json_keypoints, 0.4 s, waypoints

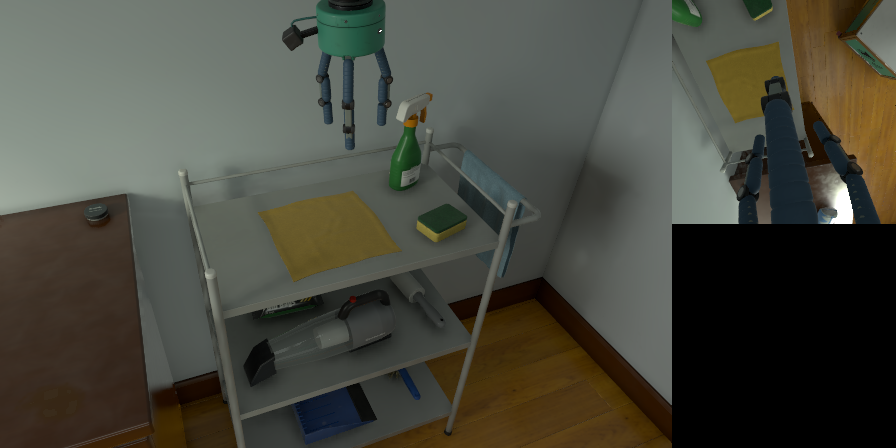R 561 663 297, 7 -4 -100, -23 -97 2, 90. Camera -165 379 688, 73 31 -61, 41 -91 2
{"arm": {"points": [552.4, 666.8, 416.4, 573.7, 716.0, 295.8, 548.3, 609.1, 297.8]}}

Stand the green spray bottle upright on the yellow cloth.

{"arm": {"points": [651.6, 662.1, 407.2, 679.4, 709.5, 287.1, 647.8, 604.1, 288.6]}}
